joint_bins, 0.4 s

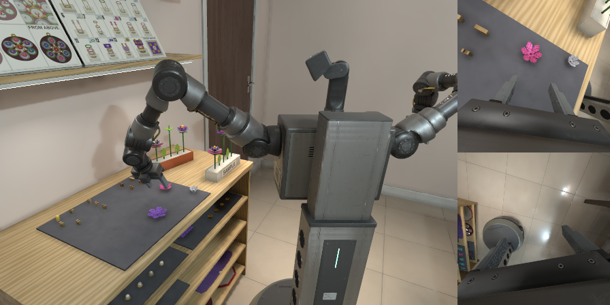R joints -5 128 3 117 -68 32 127, 361 -520 183, 0 0 -100, 0 -100 0, 110. L joints 24 137 -103 112 13 38 -103, 116 647 74, 45 -23 -86, -24 -96 13, 63. Torso joints 601. Base. Camera -932 370 654, 92 -1 -38, -1 -100 1

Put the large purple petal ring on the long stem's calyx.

128 128 128 128 128 128 128 255 129 133 87 126 164 141 93 146 128 128 128 128
